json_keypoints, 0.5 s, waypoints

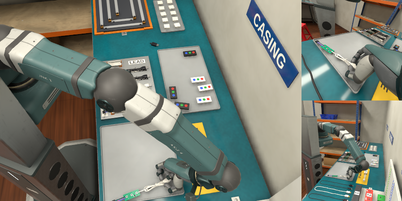R -12 -480 -1, -37 27 -89, 59 81 0, 3, tips 19 34 105, 19 60 107, 6 43 69. Base. Camera -269 -542 846, 53 21 -82, 36 -93 -1
{"arm": {"points": [32.4, -512.3, 105.9, -18.9, -488.7, -0.6, -5.6, -470.4, -0.5], "thumb": [18.5, 34.1, 105.5], "index": [18.6, 60.0, 106.9], "middle": [6.5, 43.4, 68.8]}, "base": [0.0, 0.0, 0.000]}

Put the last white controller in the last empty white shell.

{"arm": {"points": [32.2, -512.5, 112.0, -18.4, -488.0, 5.5, -6.6, -471.8, 5.5], "thumb": [18.7, 42.3, 101.4], "index": [20.0, 50.8, 102.5], "middle": [6.5, 43.4, 64.4]}, "base": [-0.1, 0.0, 0.000]}
